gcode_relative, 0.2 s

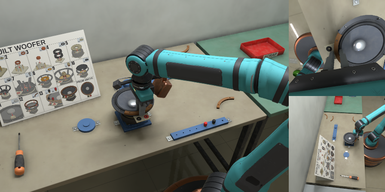R 327 255 122, 0 0 -100, 99 15 0, 18. Camera -450 467 901, 72 -21 -66, -25 -97 3

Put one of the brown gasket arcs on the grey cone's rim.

G91 G1 X0.1 Y0.0 Z9.0 A0.0 B0.0 C0.0 S24.8
